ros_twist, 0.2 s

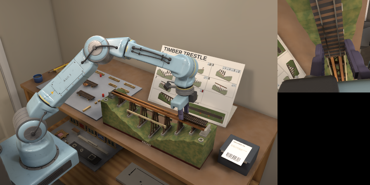R 462 -472 185, 0 -12 -99, -100 -6 0, 33. Base. Camera -320 -878 851, 64 53 -55, 63 -78 -2

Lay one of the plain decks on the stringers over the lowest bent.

twist: {linear: {x: 0.000, y: -0.001, z: -0.010}, angular: {x: 0.00, y: 0.00, z: 0.00}}
gripper: {position: 0.023}
cmd_vel: {linear: {x: 0.000, y: 0.000}, angular: {z: 0.00}}
